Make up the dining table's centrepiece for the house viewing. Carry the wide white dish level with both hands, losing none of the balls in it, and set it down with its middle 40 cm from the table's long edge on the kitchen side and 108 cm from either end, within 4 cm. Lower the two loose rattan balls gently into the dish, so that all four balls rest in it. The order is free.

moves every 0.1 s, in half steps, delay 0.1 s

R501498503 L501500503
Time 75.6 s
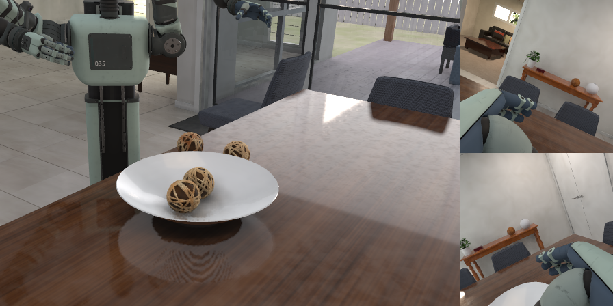C522 R401569573592529526529494405080t513490603i518589604m503590605r489590602e312542641 L519553665501531405400501499081t513510603i518411604m503411605r489410602e441511700

L505512496503502499500
L509534484508504498500
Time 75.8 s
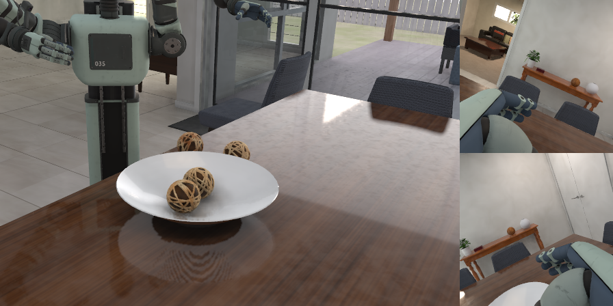C522 R401569573592529526529494405080t513490603i518589604m503590605r489590602e312542641 L520554665501532405400501499081t513510603i518411604m503411605r489410602e442511699

L516560472515506494500
L521582462520508493500
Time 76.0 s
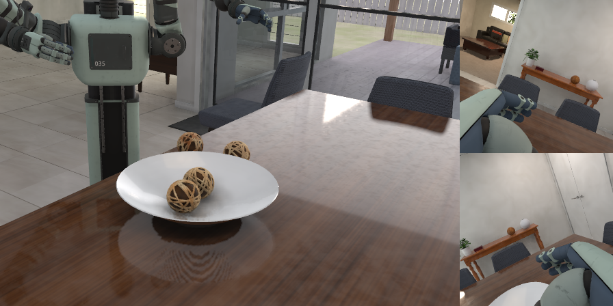C522 R401569573592529526529494405080t513490603i518589604m503590605r489590602e312542641 L521560662500536407400503502081t513510603i518411604m503411605r489410602e446511697

L523594455523510492500
L520596456523510492500e576524446
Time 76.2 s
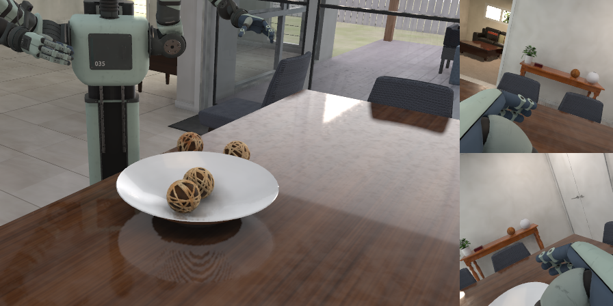C522 R401569573592529526529494405080t513490603i518589604m503590605r489590602e312542641 L523570657497544410400506506081t513510603i518411604m503411605r489410602e454513693

R498498503 L514598462523510492500e572532444
L508600465523510492500e567538446
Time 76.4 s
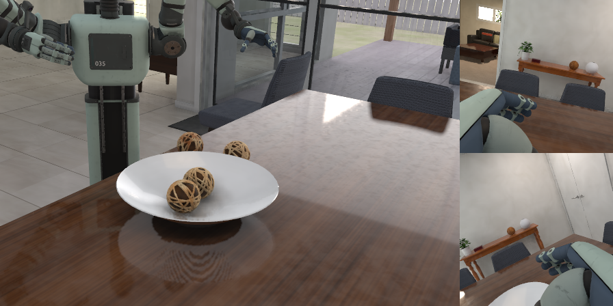C522 R401569573592529526529494405080t513490603i518589604m503590605r489590602e312542641 L525581652495552414401508510081t513510603i518411604m503411605r489410602e462516687

L500602470523512492500e562538454
L496602475524512490500e557534472
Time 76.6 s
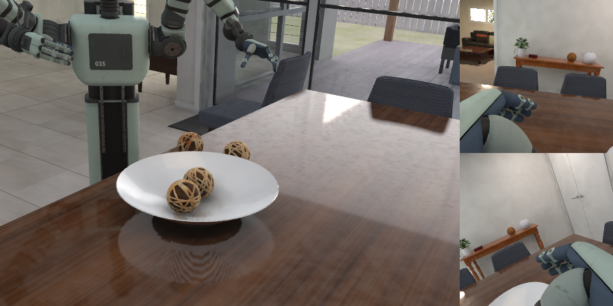C522 R401569573592529526529494405080t513490603i518589604m503590605r489590602e311542641 L525592649493559419402510515081t513510603i518411604m503411605r489410602e469520682

L488604480524510490500e553536470
L481604485525510491500e544546458
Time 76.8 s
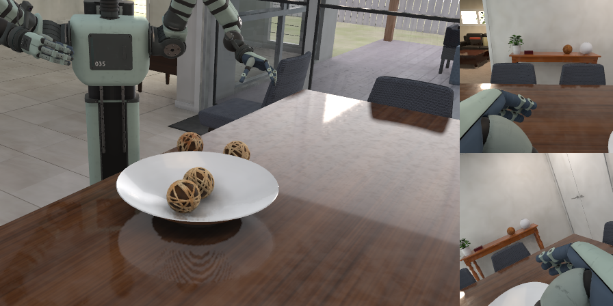C522 R401569573592529526529494405080t513490603i518589604m503590605r489590602e311542641 L524604646493566425403512520081t513510603i518411604m503411605r489410602e475523680

L475606491525512491500e543556448
L471602495525512491500
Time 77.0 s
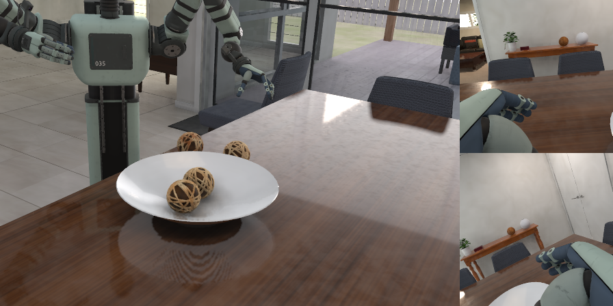C522 R401569573592529526529494405080t513490603i518589604m503590605r489590602e311542641 L522616645492573432404513525081t513510603i518411604m503411605r489410602e480529675

L469592499523510492500
L470580501520508493500
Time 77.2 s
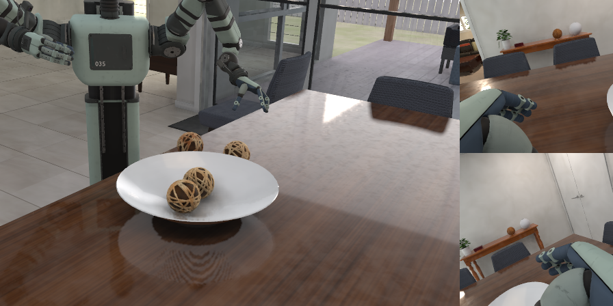C522 R401569573592529526529494405080t513490603i518589604m503590605r489590602e311542641 L519626645492579439406514530081t513510603i518411604m503411605r489410602e483535670

L475562504515506494500
L482546504511506497500
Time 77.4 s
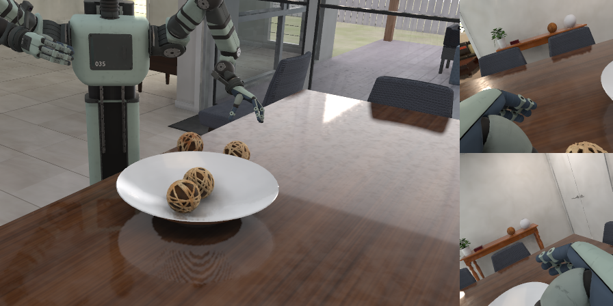C522 R401569573592529527529494405080t513490603i518589604m503590605r489590602e311542641 L516634645492582444407514533081t513510603i518411604m503411605r489410602e484540666

L489528503
L494512503503502499500
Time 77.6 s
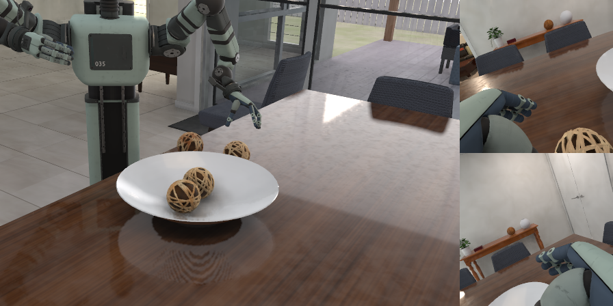C522 R401569573592529527529494405080t513490603i518589604m503590605r489590602e311542641 L515637645492584446407514535081t513510603i518411604m503411605r489410602e485543665

hold
hold
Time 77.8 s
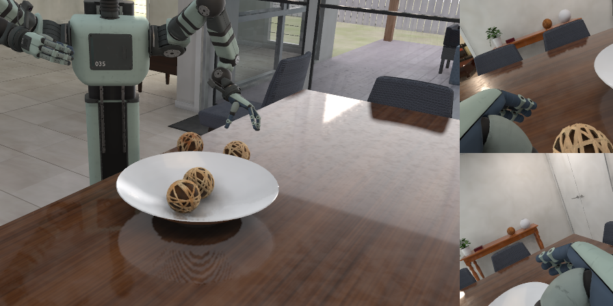C522 R401569573592529527529494405080t513490603i518589604m503590605r489590602e311542641 L514638645492584446408514536081t513510603i518411604m503411605r489410602e485543665

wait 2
L500498504
hold
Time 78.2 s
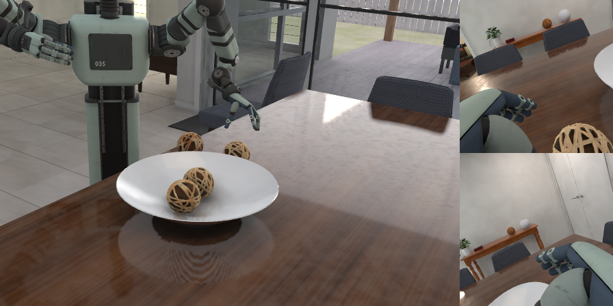C522 R401569573592529527529494405080t513490603i518589604m503590605r489590602e311542641 L514638645492584446408514536081t513510603i518411604m503411605r489410602e485543665

L500498504
L500498504
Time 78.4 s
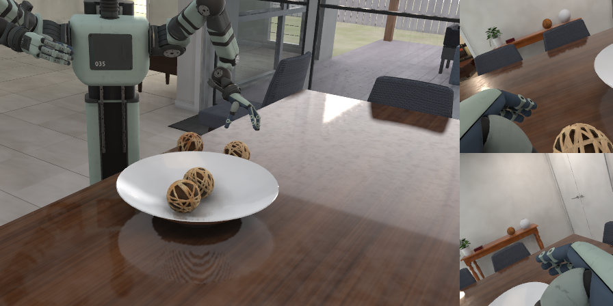C522 R401569573592529527529494405080t513490603i518589604m503590605r489590602e311542641 L514637645492584446408514536081t513510603i518411604m503411605r489410602e485543665

hold
hold
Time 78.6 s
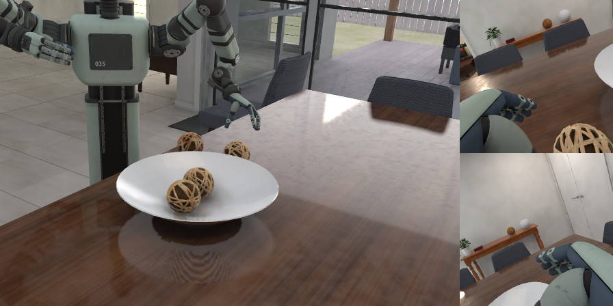C522 R401569573592529527529494405080t513490603i518589604m503590605r489590602e311542641 L514637645492584446408514535081t513510603i518411604m503411605r489410602e486543665

hold
Lt500503499i500496498m500498499
Lt500510495i500489494m500492496r500495498
Lt499516491i500484491m500488493r500490494
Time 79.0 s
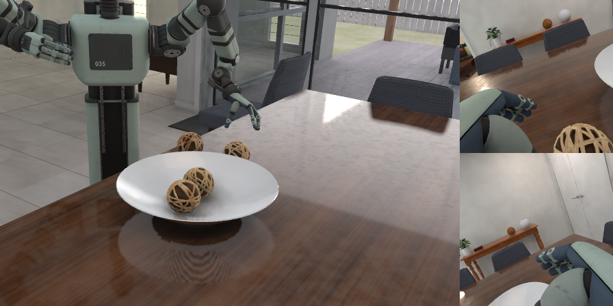C522 R401569573592529527529494405080t513490603i518589604m503590605r489590602e311542641 L514637645492584446408514535081t513512603i518410604m503409605r489410602e486543665

Lt499517488i500483489m500482488r500482488
Lt498512490i500486489m500487490r500487490
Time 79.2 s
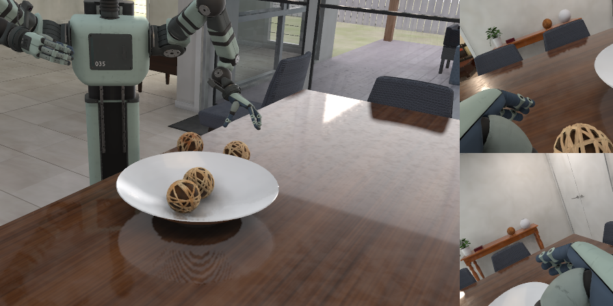C522 R401569573592529527529494405080t513490603i518589604m503590605r489590602e311542641 L514637645492584446408514535081t512522597i518402600m503401600r489403599e486543665

Lm500491493
Li500495494m500496496r500494495
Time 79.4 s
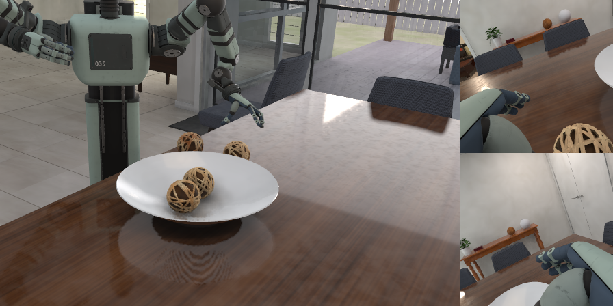C522 R401569573592529527529494405080t513490603i518589604m503590605r489590602e311542641 L514637645492584446408514535081t511530591i518393594m503392593r489394591e486543665

Lt500501499r500496497
L497504501t502499501i500505503m500503502r500502502
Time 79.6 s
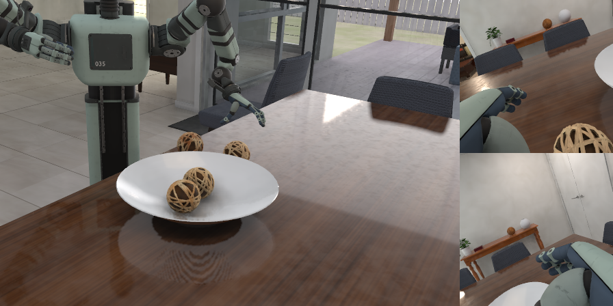C522 R401569573592529527529494405080t513490603i518589604m503590605r489590602e311542641 L514637645492584446408514535081t511531590i518390591m503390591r489391589e486543665

L492526486t502496504m500505504r500505504
L489550471i500505504
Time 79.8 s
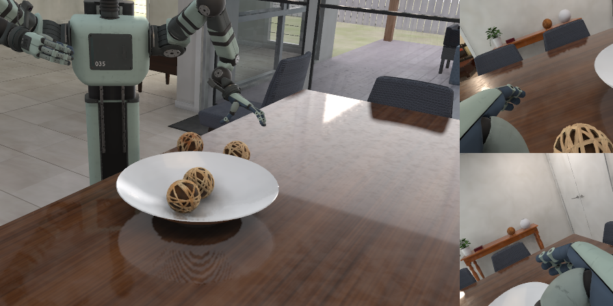C522 R401569573592529527529494405080t513490603i518589604m503590605r489590602e311542641 L514638645492584446408514535081t512530590i518393592m503391592r489391590e485545663

R500500500 L485564462t501497503i500500501m500501501e433562424
L482570458t500498501i500501501e419562428
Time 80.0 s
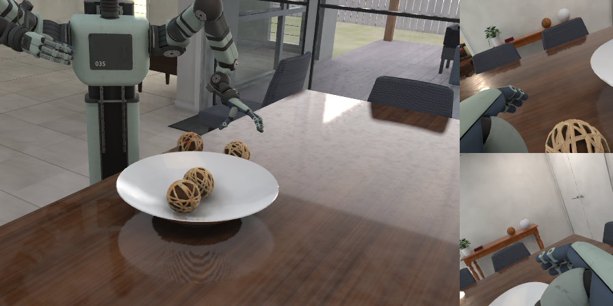C522 R401569573592529526529494405080t513490603i518589604m503590605r489590602e312542641 L513645641492584446408514535081t513528593i518395594m503394594r489394592e479551655

L483558465t500501499m500501502
L488538477t500499500m500500501
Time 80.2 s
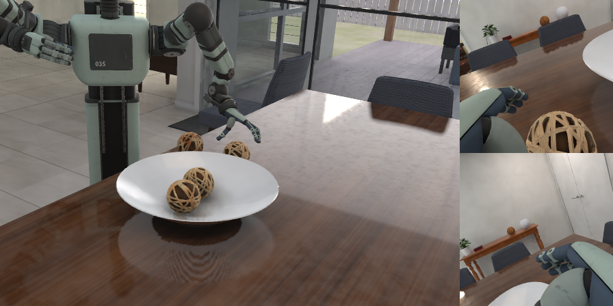C522 R401569572592529527529494405080t513490603i518589604m503590605r489590602e312542641 L510653636491584447408513536081t513527594i518395594m503393594r489395592e472557650

L496520491t500497502i500503502m500502501
Lt500499501i501500500
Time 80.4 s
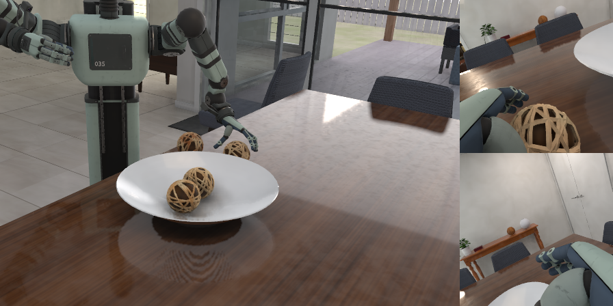C522 R401569572592529527529494405080t513490603i518589604m503590605r489590602e311542641 L509656633491584446408514536081t513527593i518396595m503394595r489395592e471558649

Lt500501499i500499499m500501500
Lt500501500
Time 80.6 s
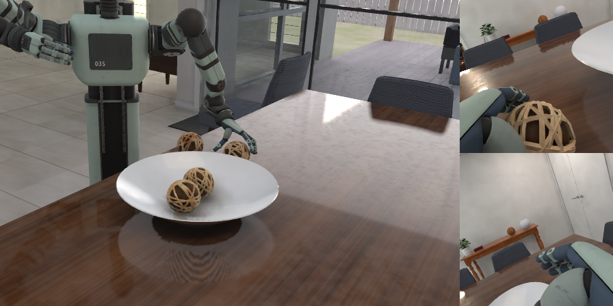C522 R401569573592529526529494405080t513490603i518589604m503590605r489590602e311542641 L509657633492584446408514536081t513525594i518397595m503395595r489395592e471557650

Lt497500500m500502502r499502502
Lt494494504
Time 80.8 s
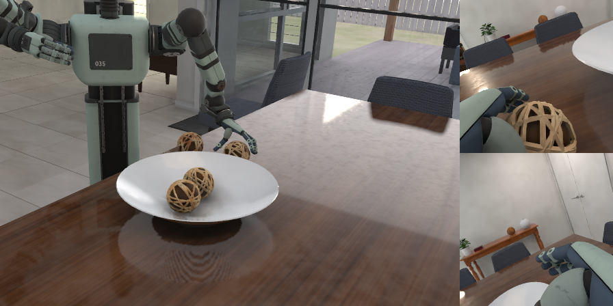C522 R401569573592529527529494405080t513490603i518589604m503590605r489590602e311542641 L509657633492584446408514536081t513526594i518396594m503395596r489395592e472557650

Lt494489506m500506502r499506503
Lt496491505m499506502r498506503
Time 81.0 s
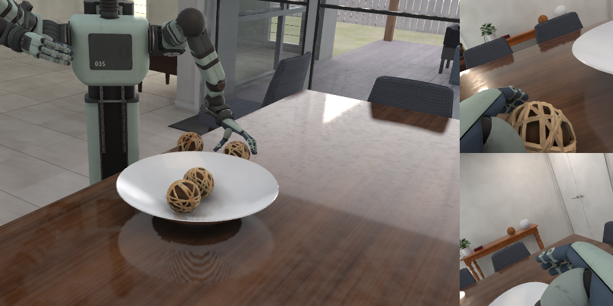C522 R401569573592529527529494405080t513490603i518589604m503590605r489590602e311542641 L509657633492584446407514535081t509523596i518396594m503397597r489396594e472557650

Lt496489505m499506502r498506503
Lt497486505m499505502r499506502
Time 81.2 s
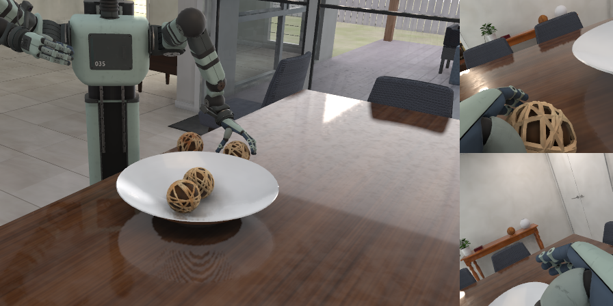C522 R401569573592529527529494405080t513490603i518589604m503590605r489590602e311542641 L509657633492584446407514535081t506517599i518396594m503401598r487401596e472557650

Lt496486504m500505502r500506502
Lt494488502m500505502r500506502
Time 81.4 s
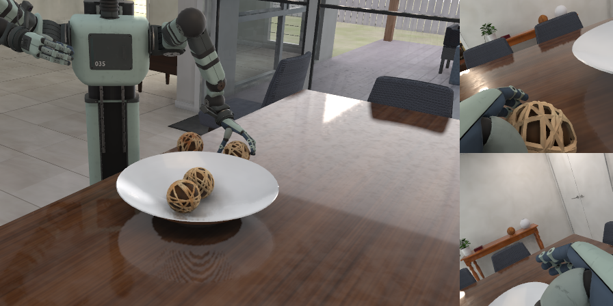C522 R401569573592529527529494405080t513490603i518589604m503590605r489590602e311542641 L509657633492584446407514535081t504509602i518396594m502404599r487404597e472557650

Lt495492501m500505502r500506502
Lt494494499r501506502
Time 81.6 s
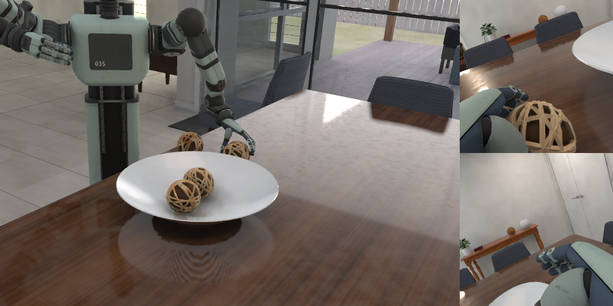C522 R401569573592529527529494405080t513490603i518589604m503590605r489590602e311542641 L509656633492584446407514535081t501505603i518396594m502405600r487407598e472557650

Lt494496499
hold
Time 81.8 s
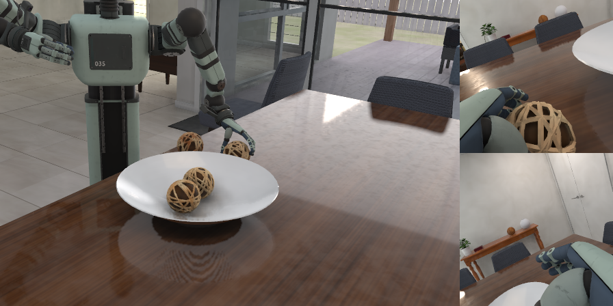C522 R401569573592529527529494405080t513490603i518589604m503590605r489590602e311542641 L509656633492584446407514535081t498505602i518396594m502406601r487408599e472557650

Lt499494500
Lt502493501
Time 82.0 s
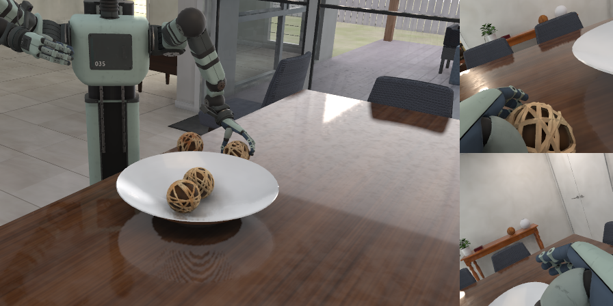C522 R401569573592529527529494405080t513490603i518589604m503590605r489590602e311542641 L509656633492584446407514535081t496506601i518396594m502407601r487408599e472557650

L498484499t502493502
L499460493500502500500e478470506
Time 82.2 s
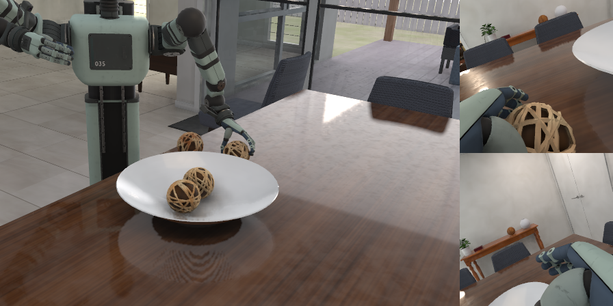C522 R401569573592529527529494405080t513490603i518589604m503590605r489590602e311542641 L509656633492584446407514535081t497506601i518396594m502407601r487409599e471556650

L498430483499504502500e466444516
L498408471498504503500
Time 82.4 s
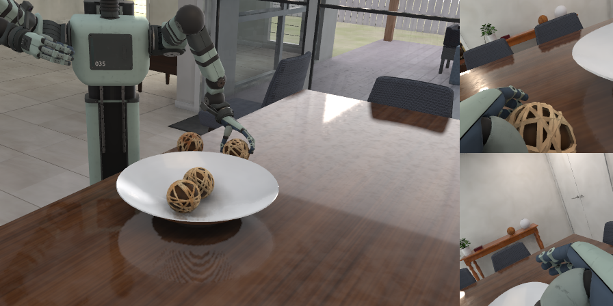C522 R401569573592529527529494405080t513490603i518589604m503590605r489590602e311542641 L509651632491584447408513536081t498506602i518396594m502407601r487409599e468551651

L497404452498504503500
L496414434498506503500
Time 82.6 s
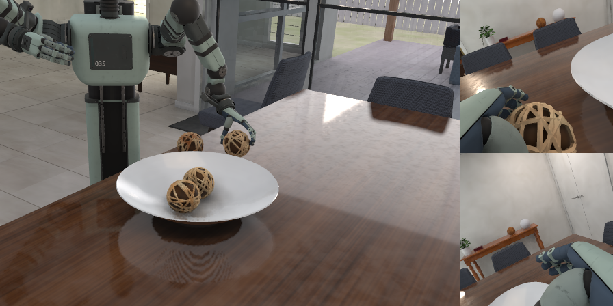C522 R401569573592529527529494405080t513490603i518589604m503590605r489590602e311542641 L509641628489583446408513537081t498506602i518396594m502407601r487409599e462541655

L494432416498506503500
L493448402498506503500e455480511
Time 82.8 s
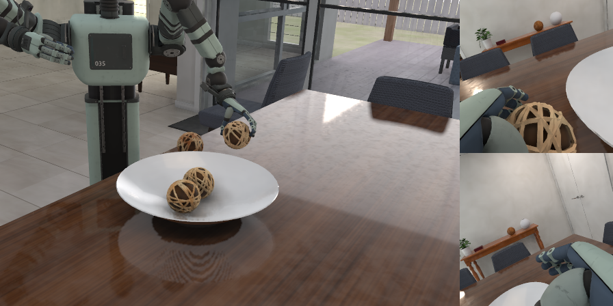C522 R401569573592529526529494405080t513490603i518589604m503590605r489590602e311542641 L508632620487583446409512539081t498506602i518396594m502407601r487409599e456537658

L493468393499504502500e476496503
L495480390499504502500e488512489
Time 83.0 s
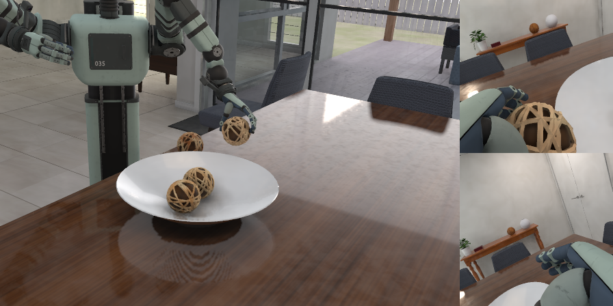C522 R401569573592529527529494405080t513490603i518589604m503590605r489590602e312542641 L507628609485583446410511541081t498506602i518396594m502407601r487409599e453536659

L494490391498504503500e494526478
L494496391498506503500e501536473
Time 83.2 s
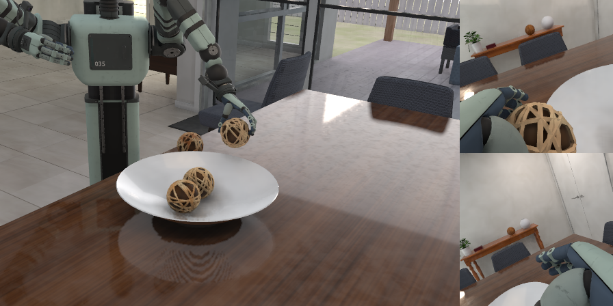C522 R401569573592529527529494405080t513490603i518589604m503590605r489590602e312542641 L506626597484583446410510542081t498506602i518396594m502407601r487409599e452538657

L492502390499506502500
L492506390499504502500
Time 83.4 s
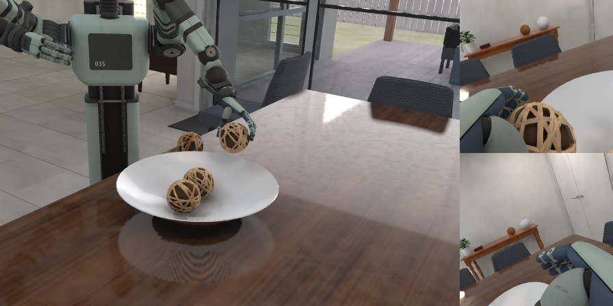C522 R401569573592529526529494405080t513490603i518589604m503590605r489590602e311542641 L505626585481582446411509545081t498506602i518396594m502407601r487409599e453542654

L493516393498504503500
L495528397498504503500
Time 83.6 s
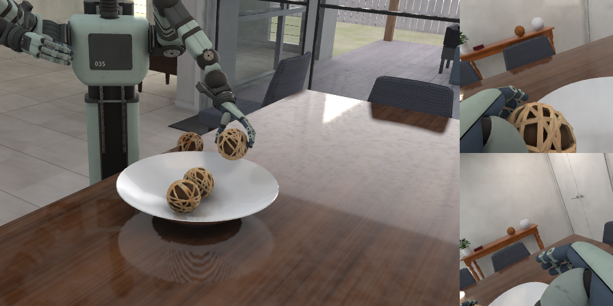C522 R401569573592529526529494405080t513490603i518589604m503590605r489590602e311542641 L503628573479582447411508546081t498506602i518396594m502407601r487409599e455548650

L498542409498504503500
L497554427497504501500
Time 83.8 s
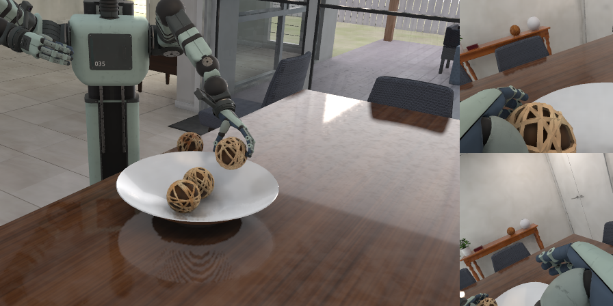C522 R401569573592529526529494405080t513490603i518589604m503590605r489590602e311542641 L502631562477581447412506547081t498506602i518396594m502407601r487409599e459556647

L499558452497504501500
L500560470
